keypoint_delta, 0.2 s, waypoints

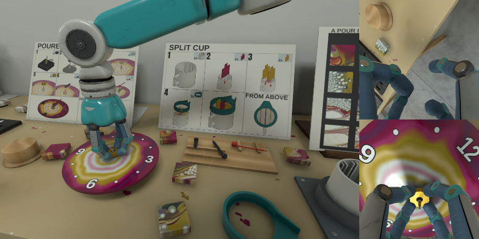R -147 232 309, 1 100 -2, 98 -1 -21, 19, tips 0 -16 122, 16 0 122, 0 17 122, -16 0 123. L -393 148 134, -20 86 46, 88 36 -30, 32, tips 0 26 122, 19 0 91, 0 -20 123, -19 0 91. Base. Head -34 27. Camera 1154, 0 45 89, 100 0 0

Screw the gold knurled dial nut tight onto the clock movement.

R500500499518499507480499496t500513493i480500489m500480489r521500488 L500500500496498501504502499t500499499i500500500m500500500r500500500 B500500500 E500500
